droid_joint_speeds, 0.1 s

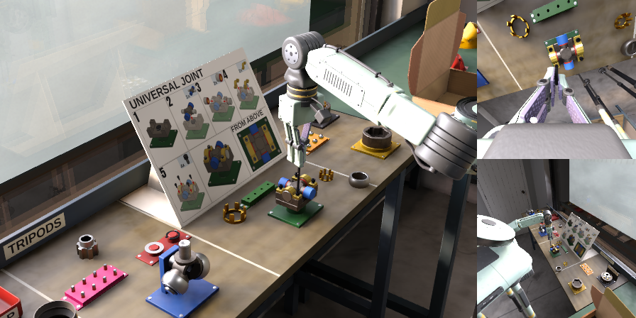R joints -76 115 68 110 -121 -100 3, 620 95 173, 0 0 -100, -70 -72 0, 4. Torso joints 619. Base. Camera 498 1368 876, 17 -86 -49, -98 -20 0

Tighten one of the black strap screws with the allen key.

[0.00, 0.00, -0.04, -0.02, -0.01, -0.06, -1.94, 1.00, -0.010, 0.000, 0.000, 0.00]
